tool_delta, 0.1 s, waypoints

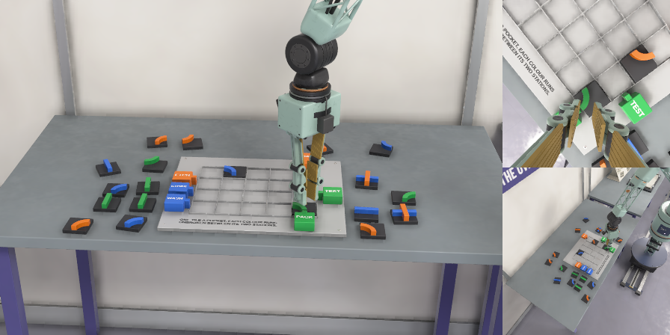R 126 853 1560, 0 100 0, 76 0 65, 25. Base. Camera 926, 0 45 89, 100 0 0

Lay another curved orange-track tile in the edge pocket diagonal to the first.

R431527498500500500506 B500500500
